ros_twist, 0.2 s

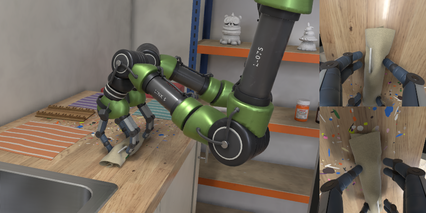R 463 -61 944, -20 0 -98, -98 -1 20, 42, tips 0 -30 145, 12 29 146, -12 29 147. L 463 68 944, -20 -1 -98, 98 1 -20, 42, tips 0 30 146, 12 -29 147, -12 -29 146. Base. Camera 86 950 1330, 28 -92 -27, -95 -30 5

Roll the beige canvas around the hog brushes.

right_twist: {linear: {x: 0.001, y: -0.001, z: 0.030}, angular: {x: 0.00, y: -0.09, z: 0.00}}
right_gripper: {position: 0.042}
right_thumb: {thumb_x: 0.000, thumb_y: 0.000, thumb_z: 0.000}
right_index: {index_x: 0.000, index_y: 0.000, index_z: 0.000}
right_middle: {middle_x: 0.000, middle_y: 0.000, middle_z: 0.000}
left_twist: {linear: {x: 0.002, y: -0.001, z: 0.032}, angular: {x: 0.00, y: -0.09, z: 0.00}}
left_gripper: {position: 0.042}
left_thumb: {thumb_x: 0.000, thumb_y: 0.000, thumb_z: 0.000}
left_index: {index_x: 0.000, index_y: 0.000, index_z: 0.000}
left_middle: {middle_x: 0.000, middle_y: 0.000, middle_z: 0.000}
cmd_vel: {linear: {x: 0.000, y: 0.000}, angular: {z: 0.00}}
